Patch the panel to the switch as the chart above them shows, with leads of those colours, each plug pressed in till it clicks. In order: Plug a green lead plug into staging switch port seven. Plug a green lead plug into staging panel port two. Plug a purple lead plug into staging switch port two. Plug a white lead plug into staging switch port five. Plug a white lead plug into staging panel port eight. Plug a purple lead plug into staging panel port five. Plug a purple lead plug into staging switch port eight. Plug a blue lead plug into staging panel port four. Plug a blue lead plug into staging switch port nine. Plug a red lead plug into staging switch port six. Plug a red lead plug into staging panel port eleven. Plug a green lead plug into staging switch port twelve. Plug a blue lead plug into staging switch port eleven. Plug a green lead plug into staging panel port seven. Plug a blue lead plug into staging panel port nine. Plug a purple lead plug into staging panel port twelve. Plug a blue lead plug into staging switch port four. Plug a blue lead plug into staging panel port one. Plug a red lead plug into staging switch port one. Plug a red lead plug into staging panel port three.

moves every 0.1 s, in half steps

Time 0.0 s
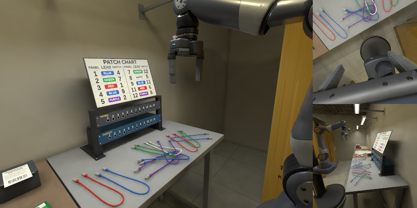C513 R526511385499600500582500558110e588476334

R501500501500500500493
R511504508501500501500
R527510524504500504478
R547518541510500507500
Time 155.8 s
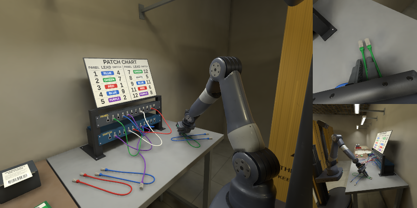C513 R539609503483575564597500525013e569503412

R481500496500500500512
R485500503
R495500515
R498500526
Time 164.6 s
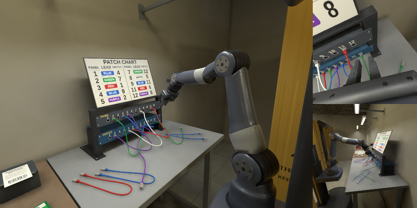C513 R511558505465575556583498555020e570498400

R564492503501564502500
R566502502501564502500
R567512499503564501500
R565524498503562501500
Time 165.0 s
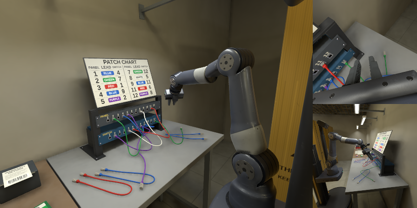C513 R525558506494574566599499510023e570496396

R568534498503564501500
R569542495502566499500
R566546495502564499500
R566550495503564501500
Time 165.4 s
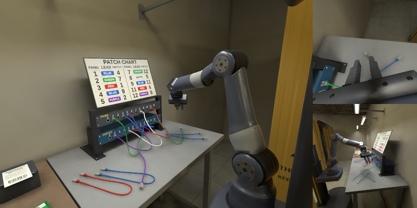C513 R540567505526574563593499463023e567498400

R567552492503564501500
R566550490502564499500
R566552490502564499500
R563552490502562499500
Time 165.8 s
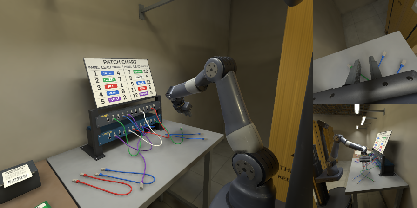C513 R554579503553573544565500424023e562503411

R563550487502564499500
R559550488502560499500
R553554486500556500500
R538554489500542500500
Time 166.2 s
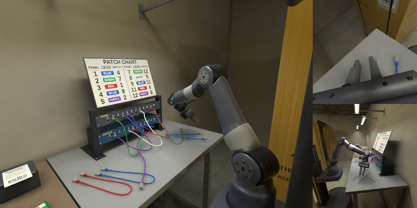C513 R567590501567572516524500403023e560511423

R520550494500522500500
R508534497
R503516498
R502502499500500500500
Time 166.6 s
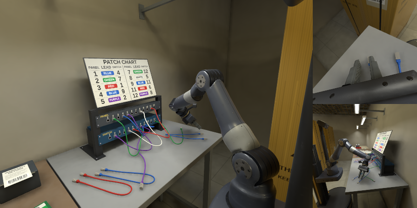C513 R570598500569572510514500401023e559515428

hold
hold
R503512493497506499500
R505526489494512499500
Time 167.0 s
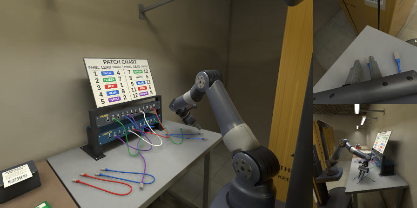C513 R570600499569572506510498401023e559515429

R505534489494514499500
R503532491496512501500
R503530493
R502526496
